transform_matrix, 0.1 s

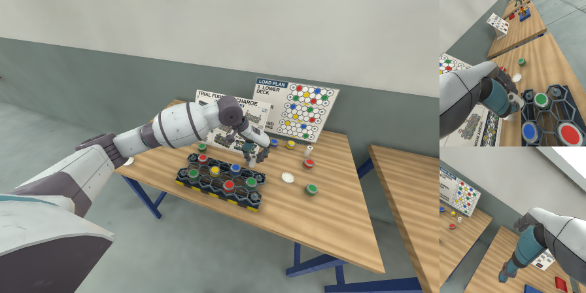R 565 -635 619, 0 0 -100, 100 0 0, 119, tips 21 -14 152, 30 130 154, 6 130 155. L 588 35 162, 0 0 -100, -35 94 0, 18, tips 22 -37 153, 33 -76 155, 8 -74 155. Base. Head 20 46. Camera 135 27 675, 65 24 -72, 34 -94 0
right matrix: -0.001 1.000 -0.004 0.565 1.000 0.001 0.002 -0.635 0.002 -0.004 -1.000 0.619; gripper: 0.119; thumb: 0.021 -0.014 0.152; index: 0.030 0.130 0.154; middle: 0.006 0.130 0.155
left matrix: -0.938 -0.348 0.001 0.588 -0.348 0.938 0.004 0.035 -0.003 0.004 -1.000 0.162; gripper: 0.018; thumb: 0.022 -0.037 0.153; index: 0.033 -0.076 0.155; middle: 0.008 -0.074 0.155
base: 0.000 0.000 0.000
head: 0.347 0.803

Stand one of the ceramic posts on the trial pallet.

right matrix: -0.001 1.000 0.000 0.565 1.000 0.001 0.003 -0.635 0.003 0.000 -1.000 0.619
left matrix: -0.940 -0.342 0.003 0.578 -0.342 0.940 0.003 -0.003 -0.003 0.002 -1.000 0.145; gripper: 0.003; thumb: 0.023 -0.054 0.149; index: 0.032 -0.067 0.152; middle: 0.008 -0.067 0.152
